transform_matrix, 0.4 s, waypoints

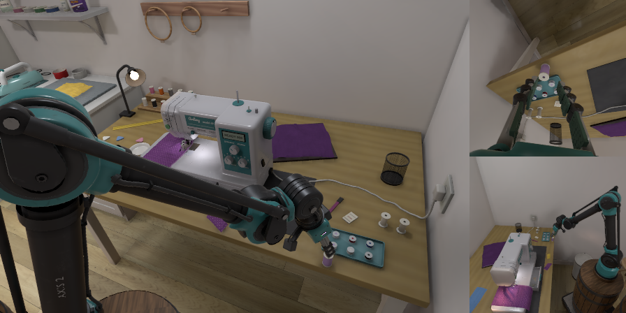R 776 178 94, 32 13 -94, -36 93 0, 42. Camera 558 -280 795, 2 79 -62, 99 -10 -10
matrix: -0.875 -0.362 0.322 0.776 -0.339 0.932 0.127 0.178 -0.346 0.002 -0.938 0.094; gripper: 0.042

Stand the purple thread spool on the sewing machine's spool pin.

matrix: -0.881 -0.347 0.321 0.795 -0.326 0.938 0.121 0.176 -0.343 0.002 -0.939 0.043
